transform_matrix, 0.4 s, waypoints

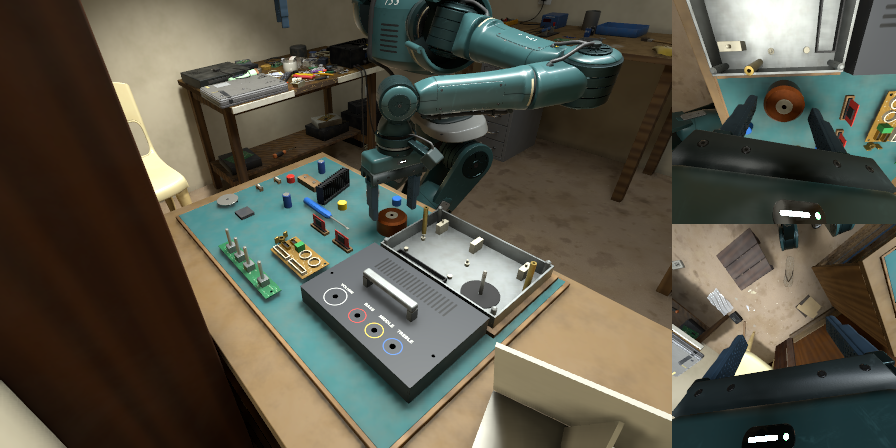R 357 -215 307, 0 0 -100, 0 100 0, 110. L 270 473 62, 1 0 -100, 99 17 1, 72. Base. Camera 501 1058 477, -16 -80 -58, -97 24 -6
right matrix: -1.000 0.000 0.000 0.357 0.000 1.000 0.001 -0.215 0.000 0.001 -1.000 0.307; gripper: 0.110
left matrix: -0.166 0.986 0.010 0.270 0.986 0.166 0.004 0.473 0.002 0.011 -1.000 0.062; gripper: 0.072
base: 0.000 0.000 0.000

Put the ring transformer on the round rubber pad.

left matrix: -0.163 0.987 0.008 0.271 0.987 0.163 0.004 0.472 0.002 0.008 -1.000 0.036
